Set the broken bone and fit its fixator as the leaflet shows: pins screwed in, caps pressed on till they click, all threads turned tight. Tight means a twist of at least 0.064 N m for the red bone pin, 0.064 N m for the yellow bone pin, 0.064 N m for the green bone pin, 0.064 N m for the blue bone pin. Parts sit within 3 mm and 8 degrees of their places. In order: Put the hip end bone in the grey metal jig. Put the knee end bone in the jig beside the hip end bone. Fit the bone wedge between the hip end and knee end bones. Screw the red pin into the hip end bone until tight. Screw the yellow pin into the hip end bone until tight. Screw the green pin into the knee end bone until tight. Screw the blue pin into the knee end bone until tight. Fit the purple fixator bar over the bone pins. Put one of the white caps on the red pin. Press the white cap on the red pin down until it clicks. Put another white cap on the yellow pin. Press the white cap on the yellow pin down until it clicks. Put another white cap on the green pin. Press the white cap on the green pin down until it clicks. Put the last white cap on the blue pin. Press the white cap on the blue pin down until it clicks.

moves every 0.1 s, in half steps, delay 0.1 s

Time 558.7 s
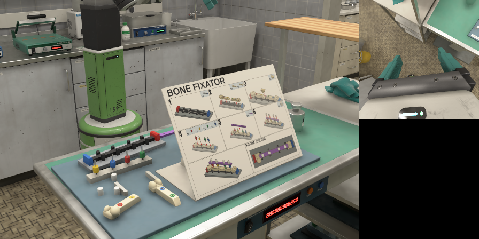C523 R537557710552585493477506403094e444542674

hold
B501499500
B502495500
B504489500
B505484500
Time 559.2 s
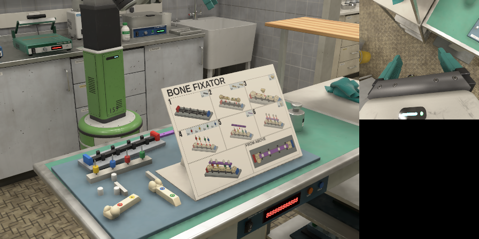C523 R537557710552585493477506403094e444542673

B507480500
B510475500
B512469500
B513465500
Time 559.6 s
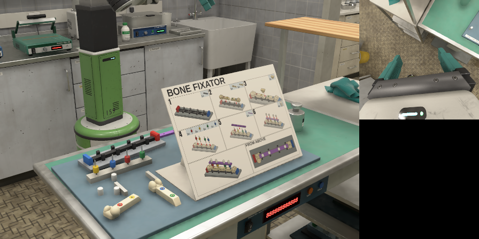C523 R533557699552585493477506403094e440542664

B514461500
B516456499
B517452499
B519449500
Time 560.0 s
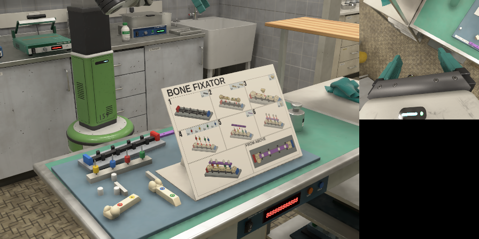C523 R525557681552585493477506403094e433542647

B520446500
B521443500
B522440500
B523437500
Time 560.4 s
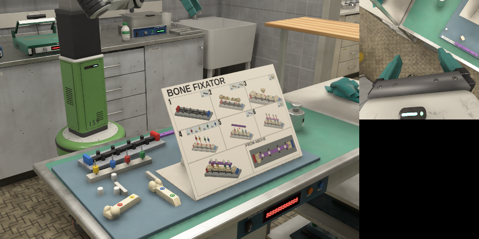C523 R515557657552585493477506403094e423542623

B524435499
B524434499
B525433500
B525432500
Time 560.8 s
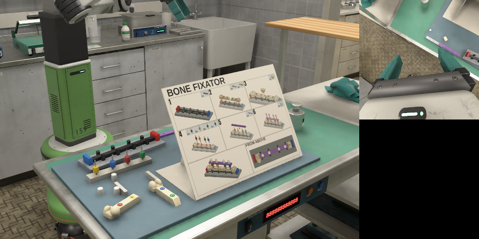C523 R504557632552585493477506403094e411542595

B525432499
B525432499
B525432500
B525433500
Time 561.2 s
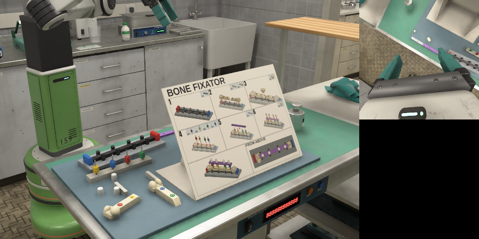C523 R492557602552585492476506403094e399542565

B524434500
B524436500
B523438499
B522440499
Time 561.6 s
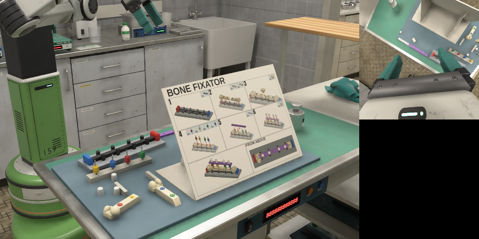C523 R479557569552585492477506403094e387542536

B521443500
B520446500
B519449500
B518452500
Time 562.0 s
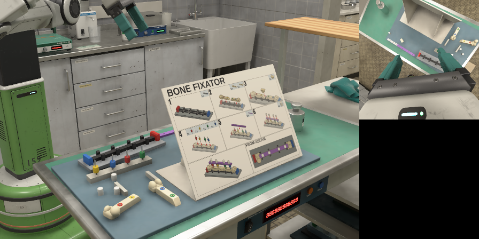C523 R468557544552585492476506403094e376542511

B516456500
B514461499
B513465499
B511470500
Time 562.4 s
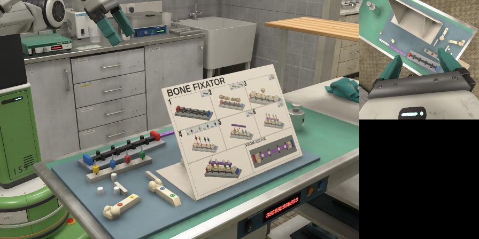C523 R460557526552585492476506403094e368542492

B509475500
B508480500
B506484500
B504489500
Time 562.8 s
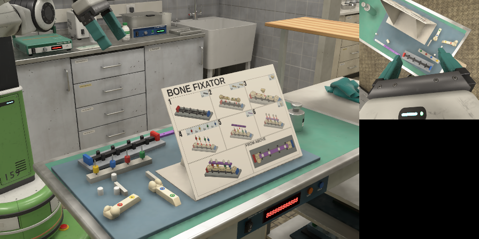C523 R456557515552585492476506403094e363542480

B502495500
hold
hold
hold
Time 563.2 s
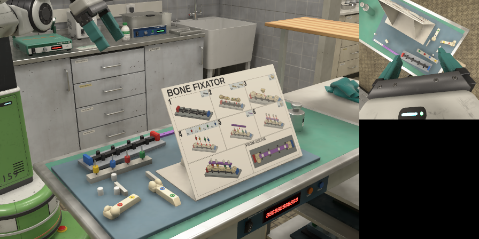C523 R455557513552585492476506403094e362542477

R502502498500500500460
R510512484500498500460
R522524466500494500460
R536538442500486500460
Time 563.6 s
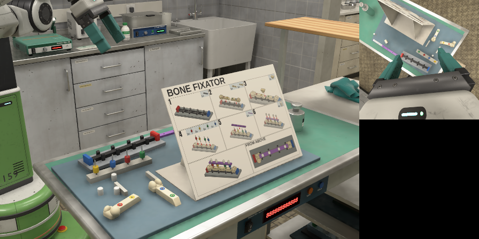C523 R457559511552585493477506403088e362543477

R550550426498476498460
R556560416498466498461
R558562414498460498500
R558562412496458496500
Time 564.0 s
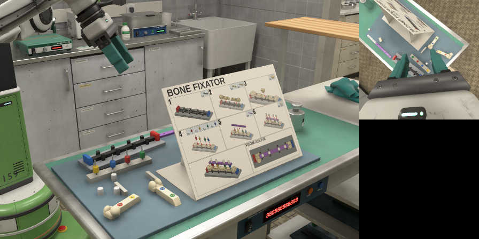C523 R467570495553585503497505400052e364556478

R558562414496454496500
R556562414496452498500
R556564414496450498500
R554566414496450498500
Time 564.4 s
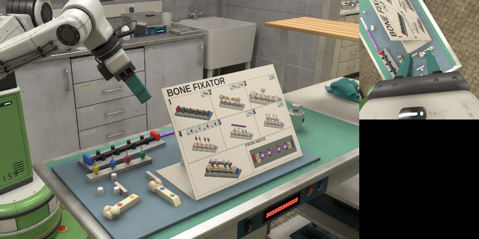C523 R479584477551584519531503405036e373566478

R550570416498452498500
R540580422498454498500
R526592432498456498500
R500604456496462498500
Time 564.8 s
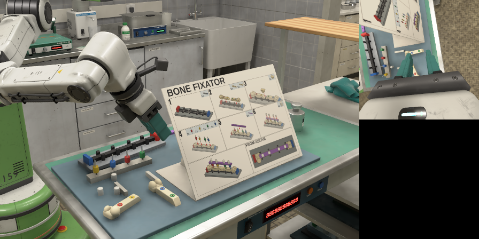C523 R488601459542583535562502422036e391568478

R474610482496466498500
R448604510498476500500
R434594532498486500500
R430576544
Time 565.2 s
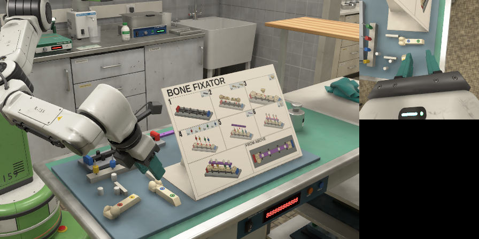C523 R481624458534584543578500437036e396575481

R434560548e422562524
R448540540e442548522
R466526528
R482512514
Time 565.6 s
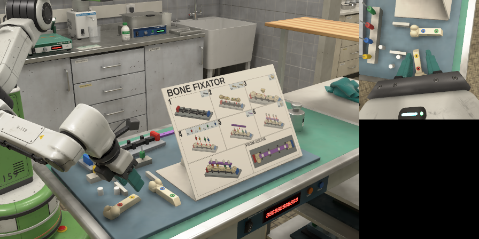C523 R469635467534584542578499438036e380587485

hold
hold
hold
R494510494
R488522488
